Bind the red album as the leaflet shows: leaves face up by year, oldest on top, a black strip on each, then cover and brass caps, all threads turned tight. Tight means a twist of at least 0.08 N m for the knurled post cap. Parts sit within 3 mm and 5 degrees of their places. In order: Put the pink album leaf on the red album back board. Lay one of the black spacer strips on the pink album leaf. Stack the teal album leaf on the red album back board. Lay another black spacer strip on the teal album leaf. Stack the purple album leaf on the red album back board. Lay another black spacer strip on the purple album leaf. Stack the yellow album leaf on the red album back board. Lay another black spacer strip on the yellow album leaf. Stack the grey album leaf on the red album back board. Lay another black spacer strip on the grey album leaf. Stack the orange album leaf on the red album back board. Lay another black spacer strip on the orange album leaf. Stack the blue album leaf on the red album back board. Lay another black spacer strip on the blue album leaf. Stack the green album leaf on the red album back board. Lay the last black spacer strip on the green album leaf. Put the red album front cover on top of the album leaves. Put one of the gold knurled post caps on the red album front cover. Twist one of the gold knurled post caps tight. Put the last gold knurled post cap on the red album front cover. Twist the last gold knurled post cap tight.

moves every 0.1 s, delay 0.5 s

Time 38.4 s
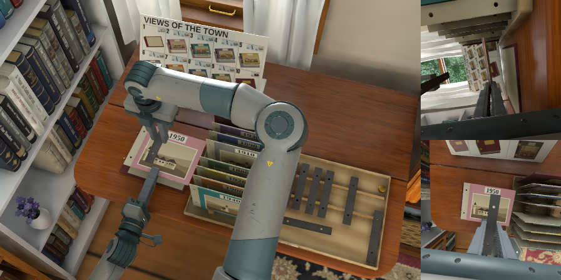C560 R448769410500600500594500465023e528699370 L440808405532500595500600500004e371842282

R529486505500503500500e499485493
R532484505500504500500e501485491
R535482505500504500500e503484490
R538481505500504499500e504483488
R541480504500505499500e505483487
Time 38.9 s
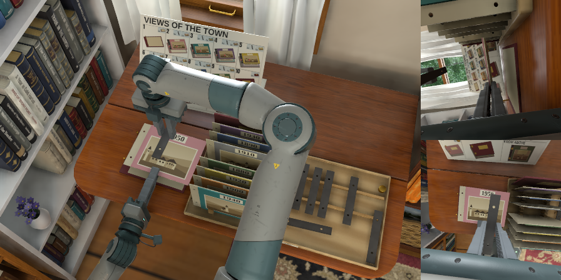C560 R454766411500600500593500463023e532697368 L440808405532500595500600500004e371842282

R543480503500505499500e506483486
R545479501500505500500e508482484
R547478500500505500500e509482482
R549478499500506500500e510482481
R551479497500507499500e510483480
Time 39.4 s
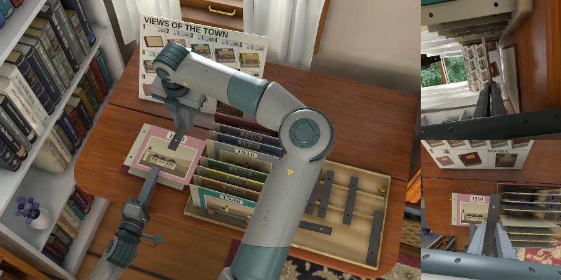C560 R467758413500600500591500458023e540693362 L440808405532500595500600500004e371842282

R552480495500507499500e511483479
R553481492500507499500e511484477
R555482490500507500500e512485476
R555483489500507500500e513486475
R556485487500507500500e513487475
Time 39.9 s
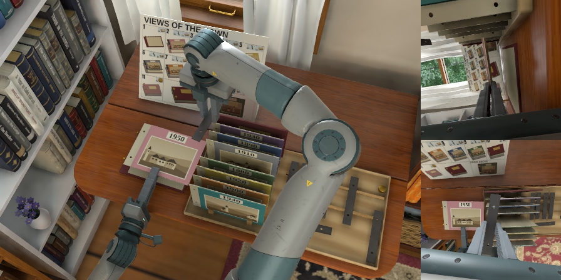C560 R486749414500600500587500451023e550689353 L440808405532500595500600500004e371842282

R555487484500507499500e513488475
R555490482500507499500e513489474
R554493481499507499500e513491474
R553496480499506499500e513493474
R551499478500506499500e514495473
